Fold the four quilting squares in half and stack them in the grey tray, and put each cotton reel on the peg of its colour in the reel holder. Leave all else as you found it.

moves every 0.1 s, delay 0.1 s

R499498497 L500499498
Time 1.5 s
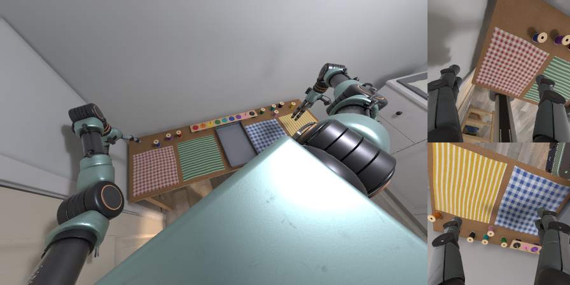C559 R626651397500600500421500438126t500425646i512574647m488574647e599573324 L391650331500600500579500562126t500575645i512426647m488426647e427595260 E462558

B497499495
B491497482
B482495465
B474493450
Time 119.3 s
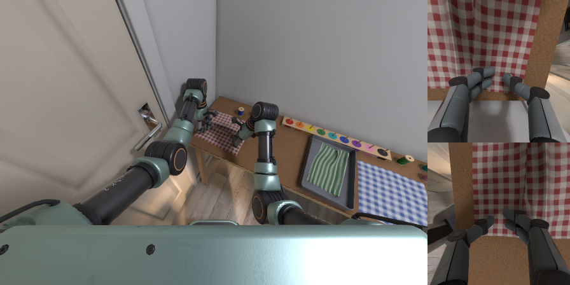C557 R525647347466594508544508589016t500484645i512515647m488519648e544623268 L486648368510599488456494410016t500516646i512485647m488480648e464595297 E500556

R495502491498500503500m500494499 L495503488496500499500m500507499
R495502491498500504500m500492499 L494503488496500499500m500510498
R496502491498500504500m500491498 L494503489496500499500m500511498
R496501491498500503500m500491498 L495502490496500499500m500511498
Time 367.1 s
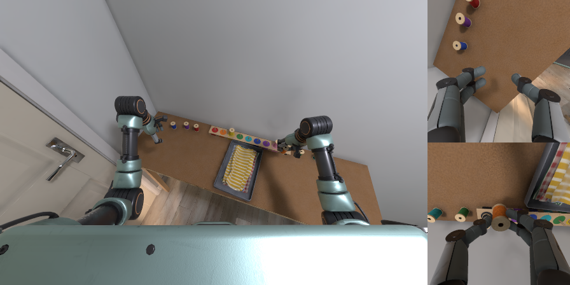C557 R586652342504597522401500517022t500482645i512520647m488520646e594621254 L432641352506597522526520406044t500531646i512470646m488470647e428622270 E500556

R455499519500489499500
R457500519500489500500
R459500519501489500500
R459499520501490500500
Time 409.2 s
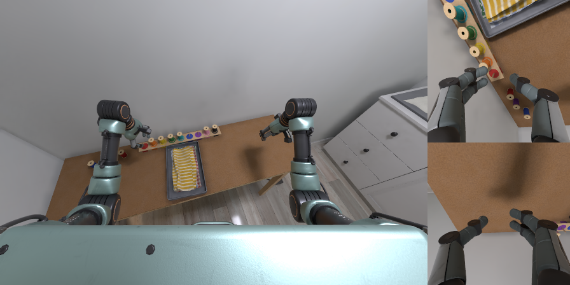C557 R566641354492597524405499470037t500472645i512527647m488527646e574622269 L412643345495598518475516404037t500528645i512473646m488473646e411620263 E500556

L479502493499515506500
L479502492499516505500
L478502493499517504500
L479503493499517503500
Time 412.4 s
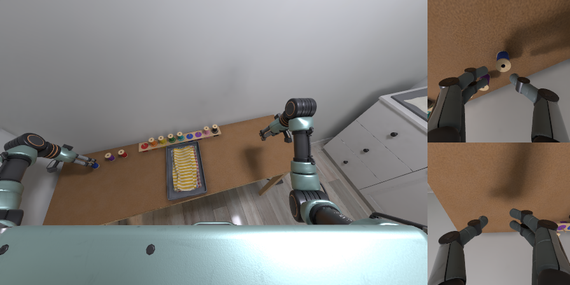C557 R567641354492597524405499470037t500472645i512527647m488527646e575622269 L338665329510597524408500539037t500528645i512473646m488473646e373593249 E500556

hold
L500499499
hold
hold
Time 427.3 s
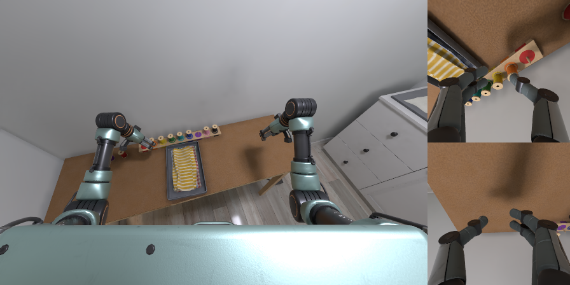C557 R566641354492597524405499470037t500472645i512527647m488527646e575622269 L410656349513597523413500549037t500528645i512473646m488473646e406619259 E500556

L457500488500499500500
L458501489
L458502489500499500500
L460503490500499500500
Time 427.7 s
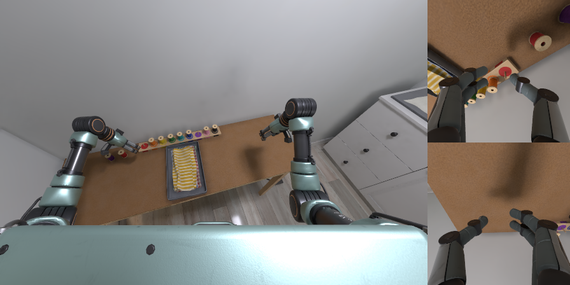C557 R566641354492597524405499470037t500472645i512527647m488527646e575622269 L391657344513597522412501548037t500528645i512473646m488473646e390611253 E500556

L462503491
L464503492500499501500
L466504493
L470504495501499500500
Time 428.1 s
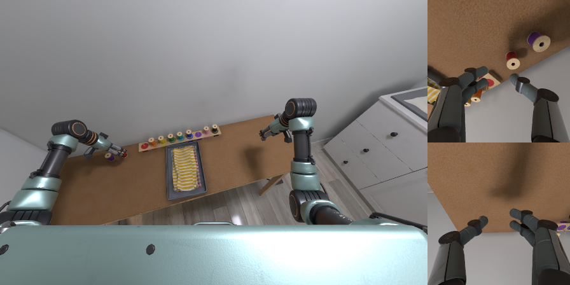C557 R566641354492597524405499470037t500472645i512527647m488527646e575622269 L375659341512597522412501547037t500528645i512473646m488473646e381603249 E500556

L472505496
L473507497500499500500
L477509499
L480510501
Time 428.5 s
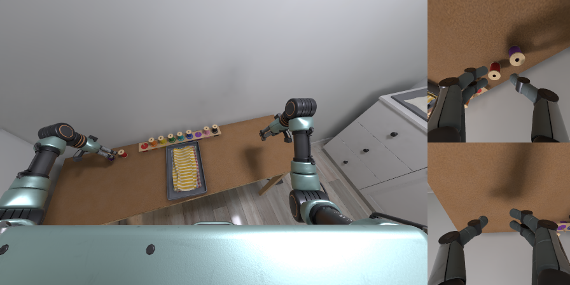C557 R566641354492597524405499470037t500472645i512527647m488527646e575622269 L362662339513597523411501546037t500528645i512473646m488473646e379600250 E500556

L482509502
L486507501
L489506501500499501500
L493503500
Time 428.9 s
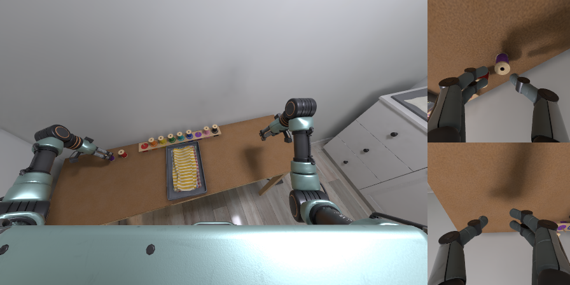C557 R566641354492597524405499470037t500472645i512527647m488527646e575622269 L355666340513597523411501546037t500528645i512473646m488473646e380600254 E500556

hold
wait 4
L501498499
L502498499
hold
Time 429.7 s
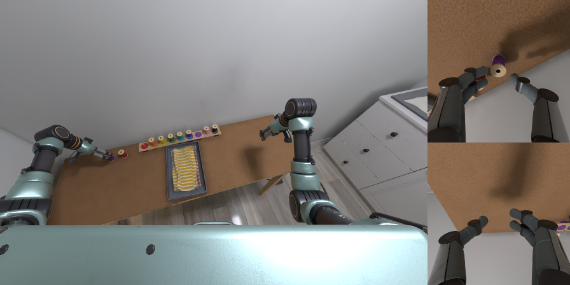C557 R566641354492597524405499470037t500472645i512527647m488527646e575622269 L353667340512597523411501545037t500528645i512473646m488473646e381600256 E500556

hold
L501502499
L501507500
L500510500
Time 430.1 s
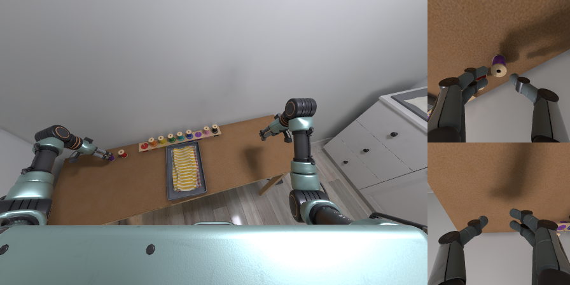C557 R566641354492597524405499470037t500472645i512527647m488527646e575622269 L354667340512597523411501545037t500528645i512473646m488473646e381600256 E500556

L500512500
L501510500
L501508499
hold
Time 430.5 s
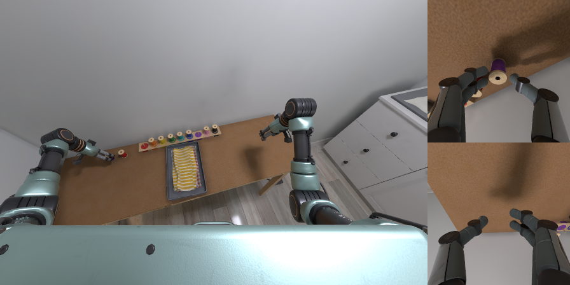C557 R566641354492597524405499470037t500472645i512527647m488527646e575622269 L353673341512597523411501545037t500528645i512473646m488473646e383601258 E500556

hold
L501499499
hold
Lt500496500i500504500m500503500
Lt500495500m500504500
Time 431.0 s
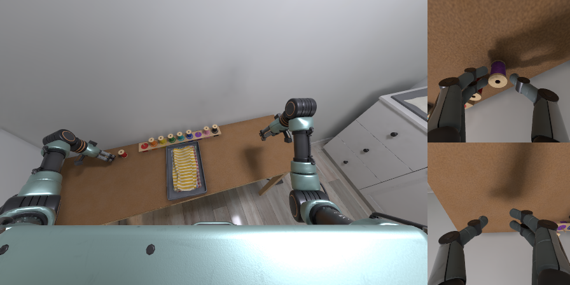C557 R566641354492597524405499470037t500472645i512527647m488527646e575622269 L353674341512597523411501545037t500528645i512473646m488473646e383602258 E500556

Li500504500
Lt500495500i500504500m500504500
Lt500495500i500504500m500504500
Li500504500m500504500
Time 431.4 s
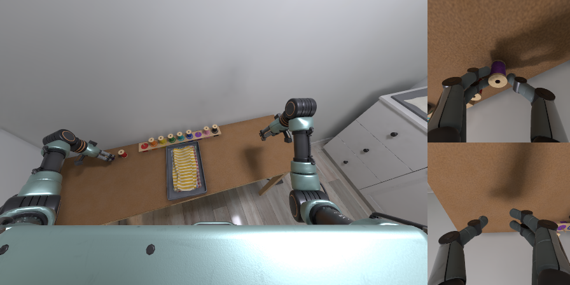C557 R566641354492597524405499470037t500472645i512527647m488527646e575622269 L353674341512597523411501545027t500522645i512478646m488478646e383602258 E500556

Lt500501500i500499500m500504500
Lt500501500i500499500m500504500
Lt500497499i500502500m500501500
Lt500491498i500506499m500502499
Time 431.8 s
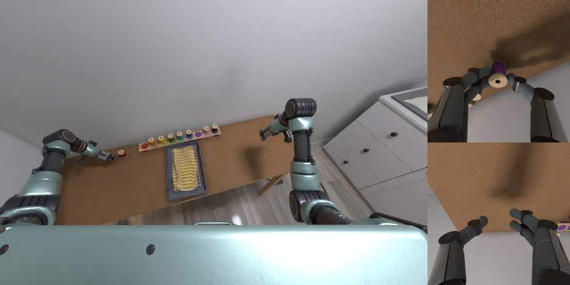C557 R566641354492597524405499470037t500472645i512527647m488527646e575622269 L353674341512597523411501545025t500522646i512478647m488481647e383602258 E500556

L501497499
L501493499i500506498m500504498
L501488499t500493498i500507498m500505499
L501484498t500492497i500508497m500506498
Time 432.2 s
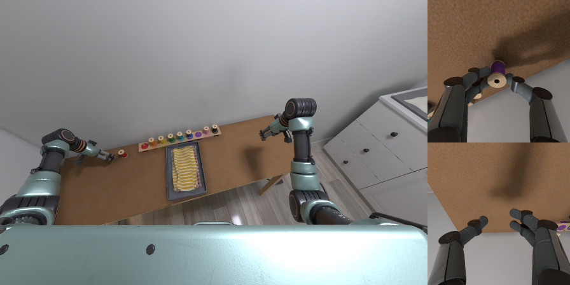C557 R566641354492597524405499470037t500472645i512527647m488527646e575622269 L353672341512597523411501545022t500519646i512479647m488480646e383602258 E500556

L500482498i500508498
L501480499
L502480499
L506480498t500491497
